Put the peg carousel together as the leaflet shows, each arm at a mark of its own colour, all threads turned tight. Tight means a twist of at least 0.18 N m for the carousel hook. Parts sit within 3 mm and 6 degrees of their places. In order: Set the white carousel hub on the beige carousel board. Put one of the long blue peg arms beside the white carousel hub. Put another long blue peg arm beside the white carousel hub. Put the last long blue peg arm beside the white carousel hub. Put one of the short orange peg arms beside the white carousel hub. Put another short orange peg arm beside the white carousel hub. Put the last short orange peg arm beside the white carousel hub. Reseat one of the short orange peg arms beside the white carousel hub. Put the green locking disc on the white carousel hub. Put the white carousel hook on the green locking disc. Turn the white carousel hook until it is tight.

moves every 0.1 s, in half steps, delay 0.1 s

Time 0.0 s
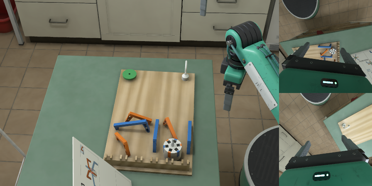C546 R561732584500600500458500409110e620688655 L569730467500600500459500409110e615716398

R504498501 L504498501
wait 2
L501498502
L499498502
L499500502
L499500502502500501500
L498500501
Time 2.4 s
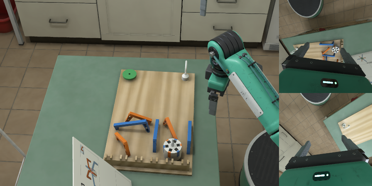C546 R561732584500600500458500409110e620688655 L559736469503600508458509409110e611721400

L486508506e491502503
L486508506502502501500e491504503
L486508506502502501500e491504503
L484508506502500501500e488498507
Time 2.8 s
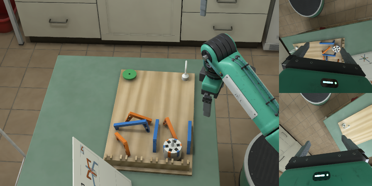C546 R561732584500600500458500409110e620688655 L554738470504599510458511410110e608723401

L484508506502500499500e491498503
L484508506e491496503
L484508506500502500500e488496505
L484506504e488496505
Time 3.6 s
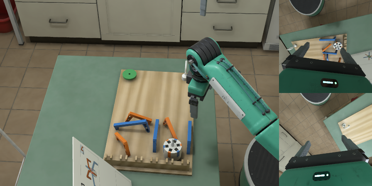C546 R561732584500600500458500409110e620689655 L546743472505599511457512410110e603721404

L485506502e490498505
L484506499e488498507
L484506499e488500507
L484504499498500501500e488502505
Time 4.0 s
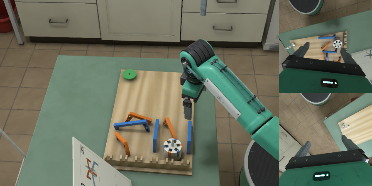C546 R561732584500600500458500409110e620688655 L542745472505599511456512411110e602720404

L484504499e488498505
L486504498498500501500e485496508
L487504496498500501500e491496503
L485504495498500501500e488494505
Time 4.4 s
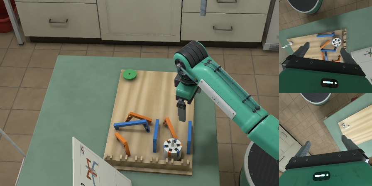C546 R561732584500600500458500409110e620688655 L537746471504599509456510411110e600718405

L485504494498500501500e490496505
L487502494497500503500e491496503
L488502492e491494503
L488502492498500501500e491496503
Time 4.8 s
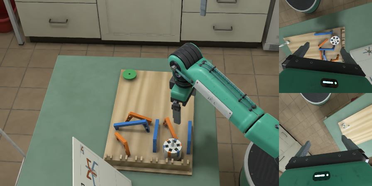C546 R561732584500600500458500409110e620688655 L533748470503600507456508410110e599717406

L490502493498500501500e491494503
L490500491497498503500e493494504
Re499502498 L490500491497498503500e495492503
L490502491498500501500e491494503
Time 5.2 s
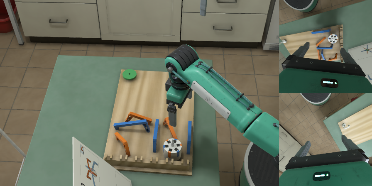C546 R561732584500600500458500409110e620688655 L530749467502600505457506410110e598715406

L491500489498500501500e491494503
Re499500498 L493500489496498501500e495492503
L493500489e495494503
L494498492498498501500e495496503
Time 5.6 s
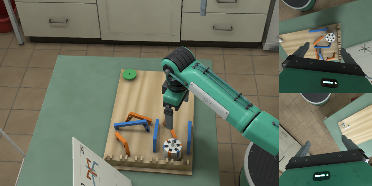C546 R561732584500600500458500409110e620688655 L528749465502600503458504410110e598714406

Re497500495 L496500493e497494503
L496500493498500501500e498496501
L495498490e497498503
L496498493498498501500e496496505
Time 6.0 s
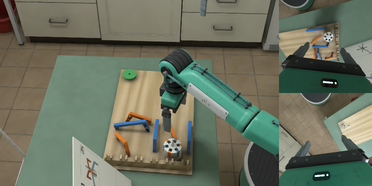C546 R561732584500600500458500409110e620688655 L526750463501600502458502409110e598713406

L497498495e497496503
L499498496e497496503
L499498496e497498503
L499498496498500501500e497498503
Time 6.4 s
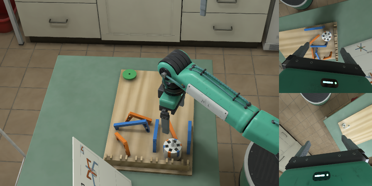C546 R561732584500600500458500409110e620688655 L525750461501600501459501409110e598712406

Le496498505
hold
L502498501
hold
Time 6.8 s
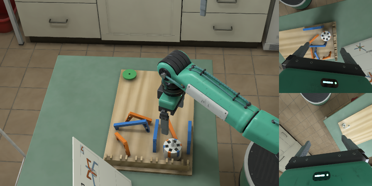C546 R561732584500600500458500409110e620688655 L524750461500600500459500409110e598712406

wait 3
L504496501
L506494502
L506494502
hold
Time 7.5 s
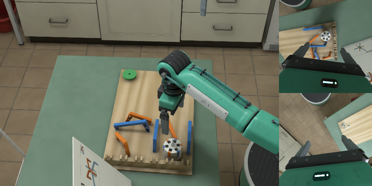C546 R561732584500600500458500409110e620688655 L525750461500600500459500409110e598712406

hold
R535498510 L504516501500470500470
R565498519 L504536499499436502500
R573498522 L506550500499414502500
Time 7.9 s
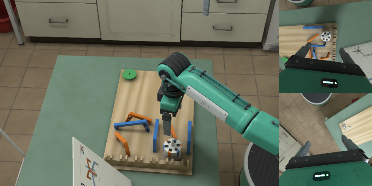C546 R568732585500600500458500409110e623688660 L525754461500600500482500402081e599712406

R565498519 L504558499501400502500
R541498510 L503564497501394502500
R516498503 L503566497500396500500
L502566499500426500500
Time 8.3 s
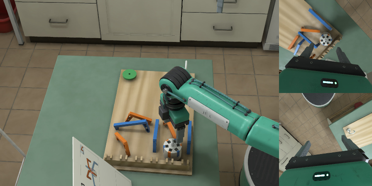C546 R577732588500600500458500409110e627687665 L525768460500600500556500417080e600714405

L502564501499456502500
L504538501501480502500
L504508501
L504498501500500500500
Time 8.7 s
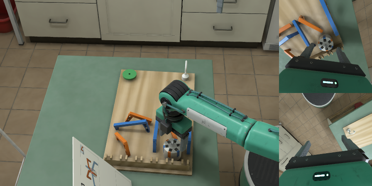C546 R576732588500600500458500409110e627687665 L525778460499600501572501431080e600715405

hold
hold
L502496501
R504498501
R506496502 L502496501
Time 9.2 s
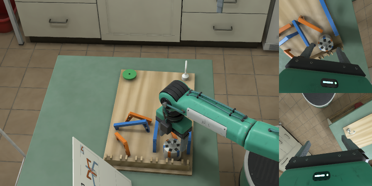C546 R576732588500600500458500409110e627687665 L525778460499600500572501431080e600715405

hold
hold
hold
L502518501
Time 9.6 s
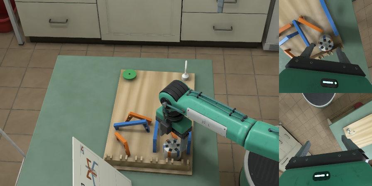C546 R577732588500600500458500409110e627687665 L525777460499600500572501430080e600715405

L501540498
L501548498
L502542499
L504522501
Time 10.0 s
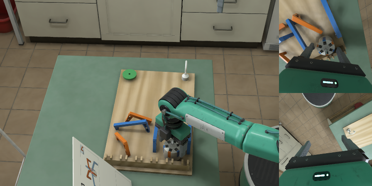C546 R577732588500600500458500409110e627687665 L524787460499600500572501431080e599716406

L504504501500500500460
L504498501500500500460
L502496501500500500460
L502496501500500500460
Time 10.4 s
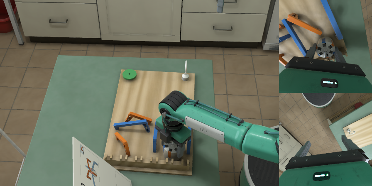C546 R577732588500600500458500409110e627687665 L525788460500600500572500431060e599716406

L501492502499500502490
L501464502499500502490
L500434508500498500490
L494416536500492500500
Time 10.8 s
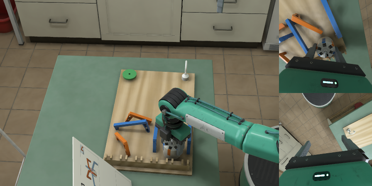C546 R577732588500600500458500409110e627687665 L524781460499600500572501431060e599715405

L486420567500486500500
L478448594500480500500
R501500502 L474480609500474500500e422500558
L472494617500472500500e417498567
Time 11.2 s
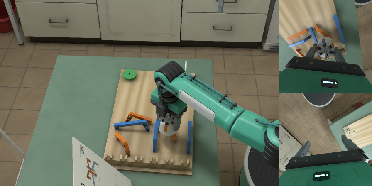C546 R577732588500600500458500409110e627687665 L521770476499600500580501440060e591715411

L472496617500472500500
L474496615499472502500
L474496615501474502500
L474500615501474502500
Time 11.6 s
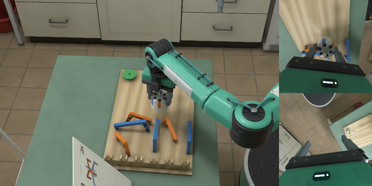C546 R577732588500600500458500409110e627687665 L513770505500600500592500461060e571716432

L473510613500472500500
L478540596500474500500e453514582
L485570573499478502500e469524564
L492576539501486502500e481532542
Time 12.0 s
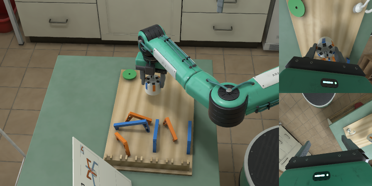C546 R577732588500600500458500409110e627687665 L508779526500600500598500480060e561719449

L500566513501492502500e495528515
L502536499
hold
L502498499500500500500
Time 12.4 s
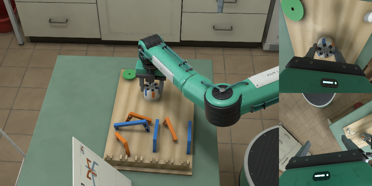C546 R577732588500600500458500409110e627687665 L508788528499600501599501484060e560723451

hold
L502500501500500500513
hold
hold
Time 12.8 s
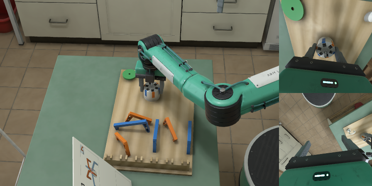C546 R577732588500600500458500409110e627687665 L508788528500600501599501484072e560723451

hold
L504492501
L504468501
L502438499
L503412488
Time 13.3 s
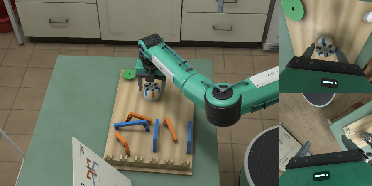C546 R577732588500600500458500409110e627687665 L508784528499600501599501484073e560721450

L507404471500498500500
L509420440e518468461
L511442414498496499460e532474441
L514470398498496499460e541488433
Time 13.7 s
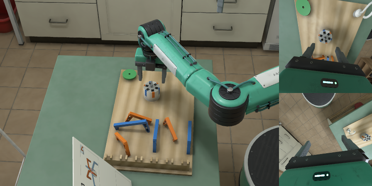C546 R577732588500600500458500409110e627687665 L509766518499600501599501485072e565714440

L515490394501496498462
L513502391501494498500
L514512396
L512542416498496499500
